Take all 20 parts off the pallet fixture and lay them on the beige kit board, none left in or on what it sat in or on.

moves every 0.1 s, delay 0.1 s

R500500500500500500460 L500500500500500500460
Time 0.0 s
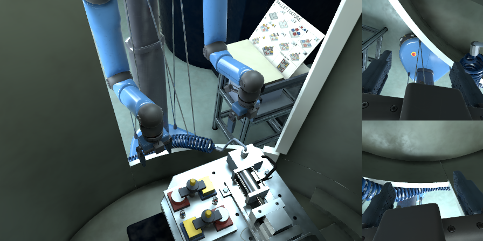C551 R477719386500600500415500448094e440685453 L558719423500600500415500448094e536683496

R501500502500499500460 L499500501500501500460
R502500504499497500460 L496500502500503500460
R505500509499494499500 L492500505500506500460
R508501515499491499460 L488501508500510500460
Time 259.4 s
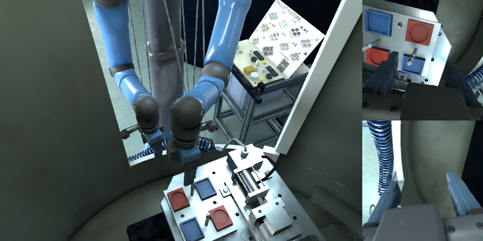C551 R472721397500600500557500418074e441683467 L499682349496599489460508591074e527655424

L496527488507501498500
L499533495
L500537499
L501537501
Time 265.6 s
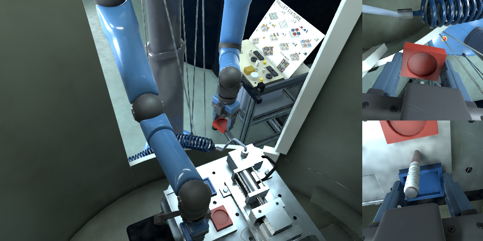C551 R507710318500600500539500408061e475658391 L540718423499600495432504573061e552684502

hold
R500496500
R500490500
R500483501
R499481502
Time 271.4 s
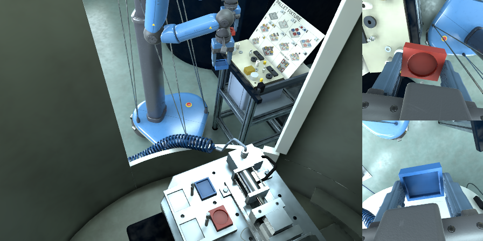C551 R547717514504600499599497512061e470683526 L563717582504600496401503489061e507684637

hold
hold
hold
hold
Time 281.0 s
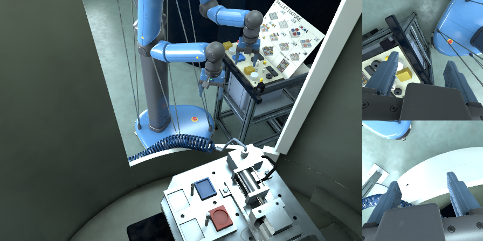C551 R529722462500600500597500476074e463683502 L576721513501600499403501524073e536685580

R499500500 B529442429
B529443430
B528446434
B526450439
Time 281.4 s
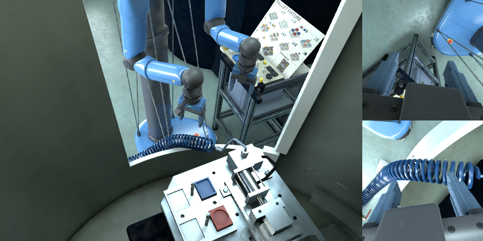C551 R506722426500600500589500455074e450683480 L563721466501600499411501545073e538685540

B522457446
B519464454
B515472464
L501499504 B511480475
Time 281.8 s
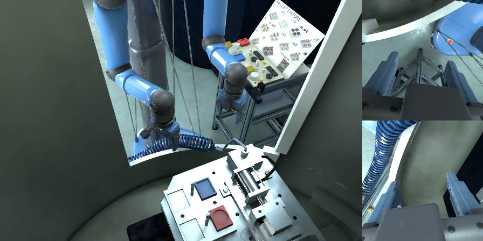C551 R483722402500600501580500440074e437683465 L546721432501600499420501560073e534685509

B506489486
hold
hold
hold
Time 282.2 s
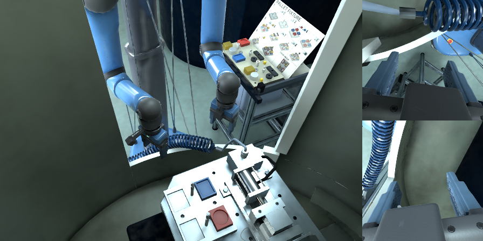C551 R475722396500600501577500436074e433683461 L540721423501600499423501563073e532685501

hold
hold
hold
L497496496500501500500
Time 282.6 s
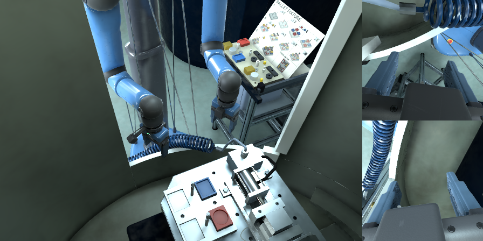C551 R476721397500600500577500436074e433683461 L540721424500600498423501563073e532685501

L494491493498502500500
L488483486495504500500
L482476478492505500500
L477470471490506500500
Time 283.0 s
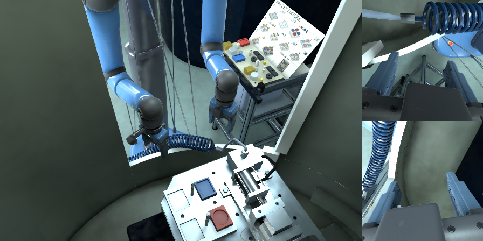C551 R476722397500600500577500436074e433683461 L537717420500600495425504566073e532685498

L473467466490508500500
L472465465490509500500
L474465465490508500500
L477468462492508500500
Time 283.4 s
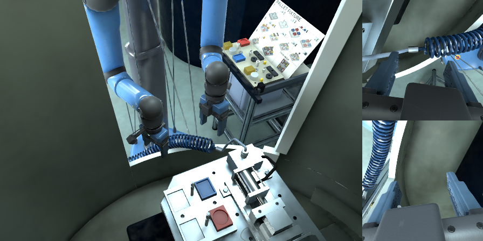C551 R476722397500600500577500436074e433683461 L526703406499598480433514573073e531683488

L481473458495509500500
L487479453499509499500
L492486450503509498500
L498494450509508497500
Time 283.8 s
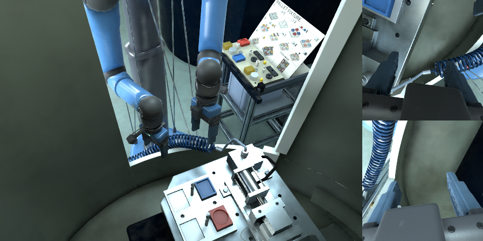C551 R476722397500600500577500436074e433683461 L517691387497596473443520580073e527677470

L502499452513507497500
L504499458513507498500
L504499464512506498500
L504505467509505498500
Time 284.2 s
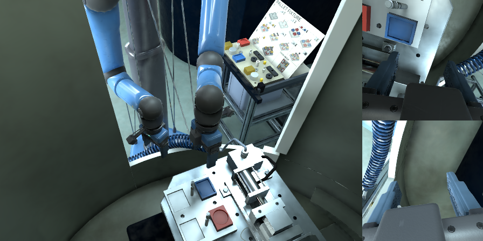C551 R476722396500600500577500436074e433683461 L517689366499600491454508588073e525661446

L504514468505505499500
L503523475502504500500
L502532487
L501535496
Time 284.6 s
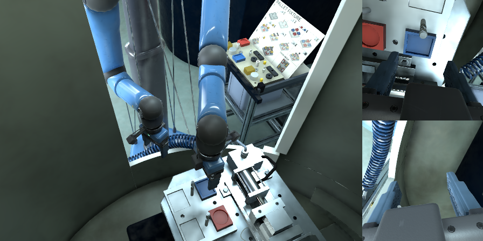C551 R476722397500600500577500436074e433683461 L518695352500600501461499592073e525644431

L501531500
L501524501499500500500
L501516501
L500509500
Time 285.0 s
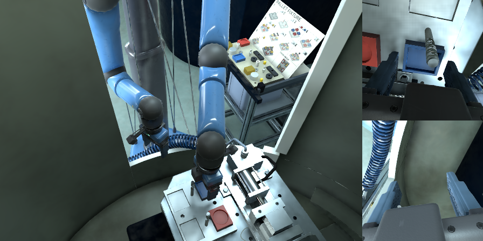C551 R476722397500600500577500436074e433683461 L519708351500600501461500592073e525642430

hold
hold
hold
hold
hold
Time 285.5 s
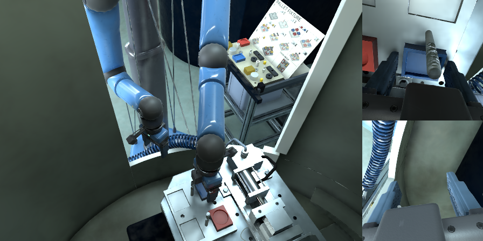C551 R476722397500600500577500436074e433683461 L519710351500600500461500592073e525642430

L500500500500500500475
hold
hold
hold
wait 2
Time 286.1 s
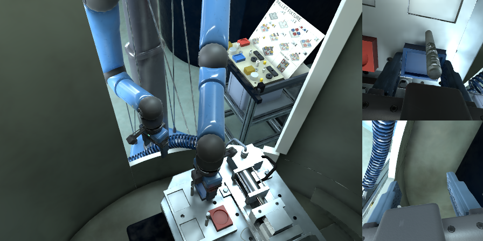C551 R476722397500600500577500436074e433683461 L519710351500600500461500592061e525642430

L500497500
L500491500
L500483502
L500474504
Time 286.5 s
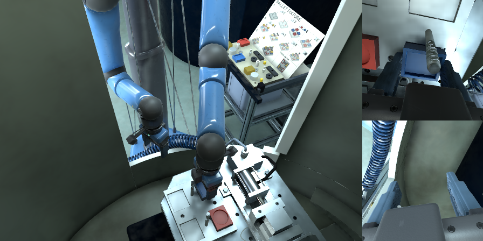C551 R476722396500600500577500436074e433683461 L519708351500600500461500592061e525642430

L499479514500497500500
L498493530500494500500
L497505543499493500500
L496511550499491500500
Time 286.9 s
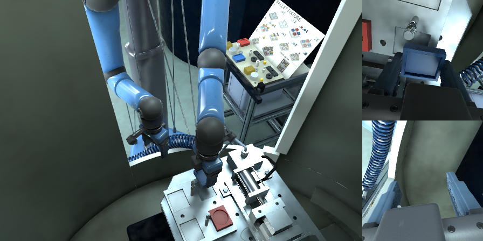C551 R476722396500600500577500436074e433683461 L518702360500600499456501590061e525652437

L497513552500490500500
L498513552500491500500
R502498499 L501514551499491501500
R506495498499501499500 L506514551498490501500
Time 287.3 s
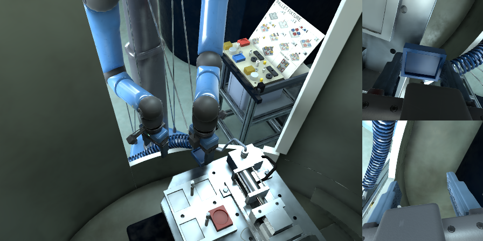C551 R476722397500600500577500436074e433683461 L517707383500600497444503583061e526670458

R512488495497503498500 L514513549498490500500
R521480490494504496500 L521512547499490500500
R529474485492505493500 L527511544499490501500
R535469480492507491500 L532511542500490500500
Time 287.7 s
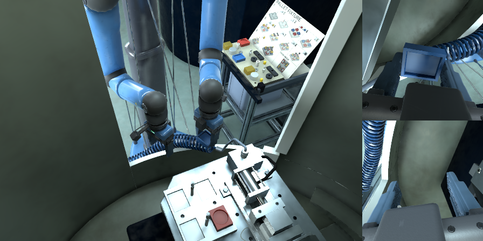C551 R483715393505600493574492433074e434684458 L524713404500600494432505573061e529681480

R538470474493508491500 L532510538501491500500
R537476467495508493500 L529508532501493500500
R534483461498508496500 L522506524501494500500
R530490457500508498500 L514504516501496499500
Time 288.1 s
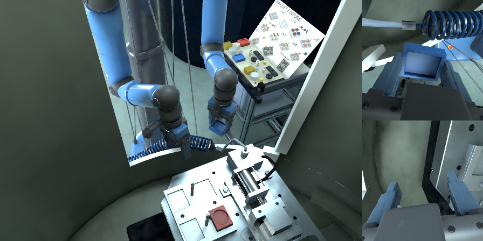C551 R499703380515597483563478426074e444685445 L538716420500600494423504564061e532685497

R527496455501508500500 L508503509501498499500
R525499454503508501500
R524500454505507503500
R524500454507507504500 L500499500
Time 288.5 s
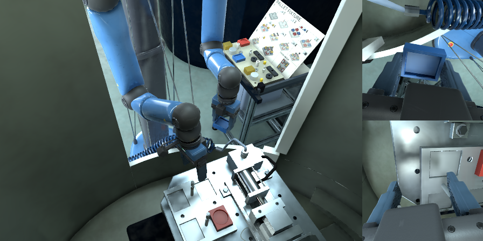C551 R512701360512598485554481418074e459682427 L541718423501600495421504562061e532685502

R524500455508508505500
R523500456509508506500
R522500457508507506500
R522502458504506503500
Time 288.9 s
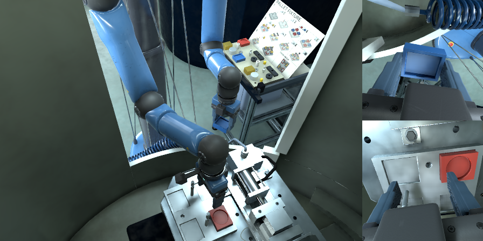C551 R523702337501600499544499410074e477665400 L541718423501600495421504562061e532685502

R518507465501506501500
R510515481
R503520494
R499517500
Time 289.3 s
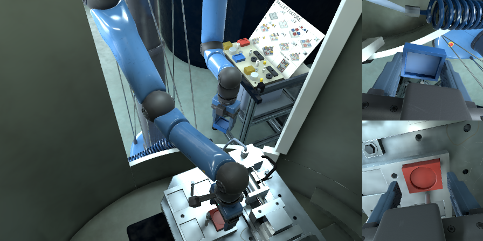C551 R529706327499600501539501408074e482656392 L541718423501600495421504562061e532685502

R499511501
hold
hold
R500500500
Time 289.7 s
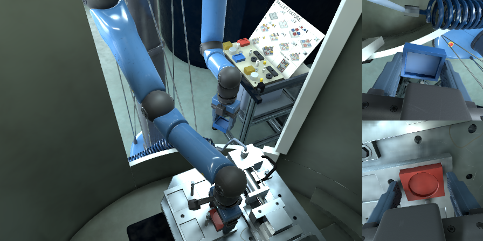C551 R529710328500600500539500408074e482656392 L541717423501600495421504562061e532685502

hold
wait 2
R499499501
hold
hold
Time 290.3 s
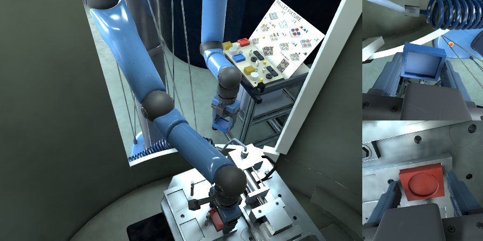C551 R529710328500600500539500408074e482657392 L541718423501600495421504562061e532685502

R500499500500500500475
hold
hold
hold
hold
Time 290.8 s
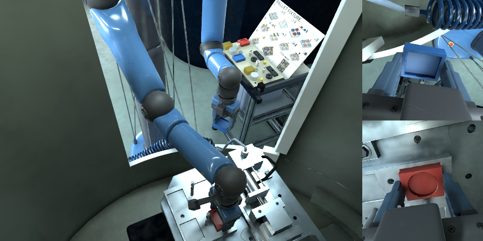C551 R529710327500600500539500408062e482657392 L541718423501600495421504562061e532685502

R499500501
hold
R499496501
R499490501
R499480503
R498473505
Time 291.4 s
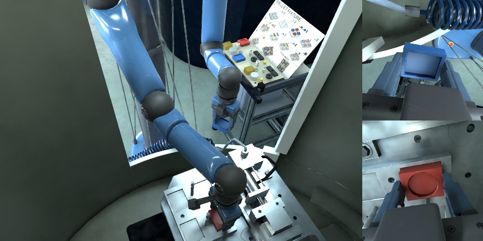C551 R528708327500600500539500408062e482657392 L541718423501600495421504562061e532685502

R493479517499497500500
R487491532499494499500
R483501541497493497500
R481505545494492496500
